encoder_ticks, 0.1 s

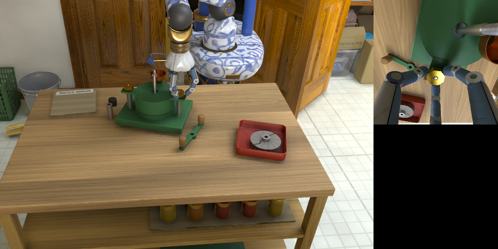R joints 63 46 60 90 -42 69 -145, 518 -206 122, 0 0 -100, -87 49 0, 33, tips 0 -24 147, 21 12 147, -21 12 147. Torso joints 523. Base. Camera 1572 -287 761, -80 8 -59, 9 100 2
2760,2571,2729,3072,1574,2831,399,33,0,-24,147,21,12,147,-21,12,147,523,0,0,2048

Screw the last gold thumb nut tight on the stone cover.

2764,2576,2738,3072,1567,2835,354,28,0,-25,147,17,10,147,-17,10,147,523,0,0,2048
